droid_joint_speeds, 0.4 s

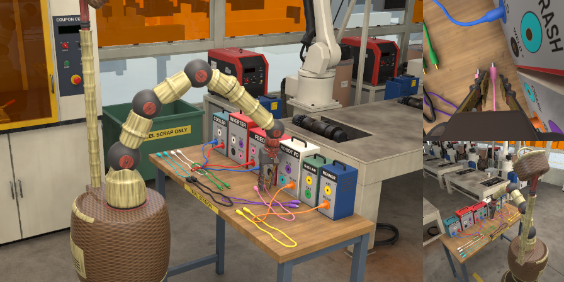R joints 15 25 25 83 14 50 -96, 642 -111 29, 2 19 -98, 95 -31 -4, 26. Torso joints 170. Base. Camera -619 -1742 958, 49 81 -34, 86 -51 1

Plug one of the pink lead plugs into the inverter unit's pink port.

[0.00, 0.02, 0.01, -0.01, 0.00, -0.01, 0.01, 1.00, 0.000, 0.000, 0.000, 0.000]
